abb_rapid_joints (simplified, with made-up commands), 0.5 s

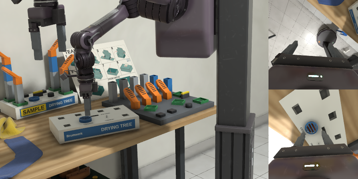R joints 83 19 -111 82 -66 -4 -49, 486 -74 104, 1 -1 -100, 39 -92 1, 60. L joints 14 136 -5 126 -70 42 126, 336 389 432, 0 0 -100, 0 -100 0, 110. Torso joints 826. Base. Camera -279 1340 616, 36 -90 -26, -93 -36 -4
T_ROB_R: MoveAbsJ [83.1,19.0,-110.7,82.3,-66.4,-4.1,-49.5], v10, fine, tool0;
T_ROB_R: g_MoveTo 59.7;
T_ROB_L: MoveAbsJ [14.4,135.7,-5.2,126.0,-69.5,42.1,125.8], v10, fine, tool0;
T_ROB_L: g_MoveTo 110.0;
Set_torso [826.1];
Set_base [0.0,0.0,0.0];

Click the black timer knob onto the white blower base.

T_ROB_R: MoveAbsJ [85.2,41.6,-111.7,108.3,-67.4,-11.2,-45.4], v300, fine, tool0;
T_ROB_R: g_MoveTo 44.4;
T_ROB_L: MoveAbsJ [14.3,135.7,-5.3,125.8,-69.5,42.0,125.7], v10, fine, tool0;
Set_base [0.2,0.2,0.0];
